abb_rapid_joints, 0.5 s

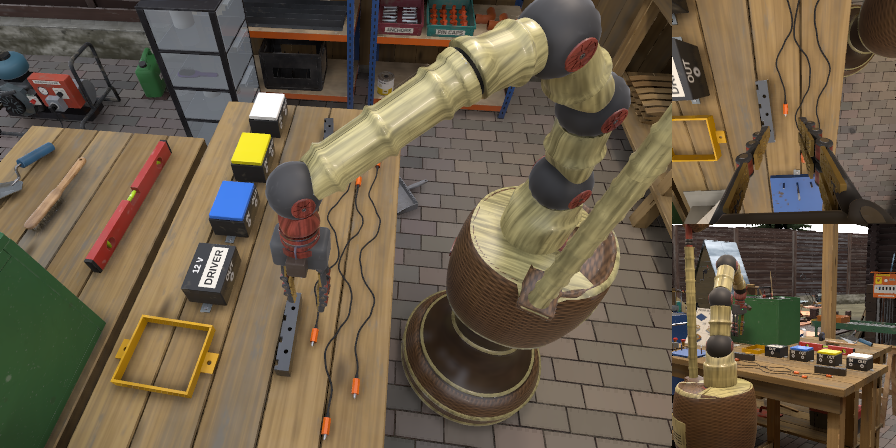R joints -52 11 23 80 4 63 -60, 395 494 1065, -2 7 -100, -94 -35 0, 46. Torso joints 163. Base. Camera 154 783 1776, 31 -52 -80, -88 -48 -2
MoveAbsJ [-51.9,11.3,23.2,79.7,4.1,63.1,-60.4], vmax, fine, tool0;
g_MoveTo 46.0;
Set_torso [163.5];
Set_base [0.0,0.0,0.0];

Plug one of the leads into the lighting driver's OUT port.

MoveAbsJ [-51.9,11.3,23.3,79.6,4.1,63.2,-60.5], vmax, fine, tool0;
Set_torso [126.4];
